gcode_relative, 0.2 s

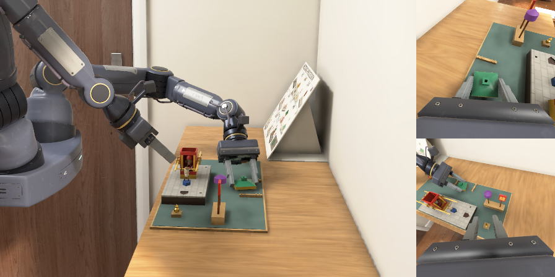R 461 -215 164, 64 29 -71, 42 -91 0, 31. L 640 10 27, 18 -71 -68, -97 -25 0, 55. Base. Camera 627 -1510 550, -5 96 -26, 100 6 1

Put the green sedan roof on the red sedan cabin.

T2 G91 G1 X0.2 Y0.6 Z10.0 A-0.3 B-0.3 C0.0 S50.4
